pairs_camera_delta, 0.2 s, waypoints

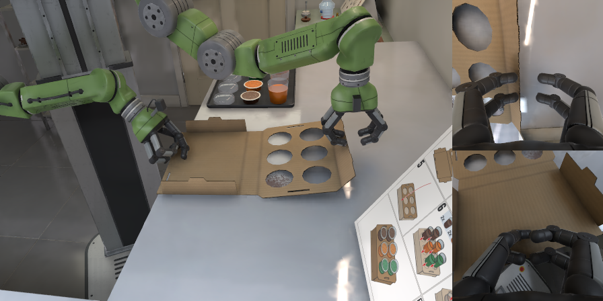R -108 13 944, 73 68 13, -38 55 -74, 0, tips 2 2 143, 18 11 108, -18 11 108, -18 -11 108. L 289 -21 858, 16 82 55, 98 -6 -20, 28, tips 18 22 131, 18 -23 131, -18 -22 130, -18 22 131. Base. Camera 545, -9 -82 -56

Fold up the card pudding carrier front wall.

R: position x=-1 y=+8 z=+6 rotation rx=+0.4 ry=-0.5 rz=+0.7 grip=+7 thumb thumb_x=-4 thumb_y=-15 thumb_z=+6 index index_x=+0 index_y=+0 index_z=+0 middle middle_x=+0 middle_y=+0 middle_z=+0 ring ring_x=+0 ring_y=+0 ring_z=+0 | L: position x=+1 y=+1 z=+0 grip=-1 thumb thumb_x=+0 thumb_y=+0 thumb_z=+0 index index_x=+0 index_y=+1 index_z=+0 middle middle_x=+0 middle_y=+0 middle_z=+0 ring ring_x=+0 ring_y=+0 ring_z=+0 | base forward=+0 left=+0 turn_left=+0.0
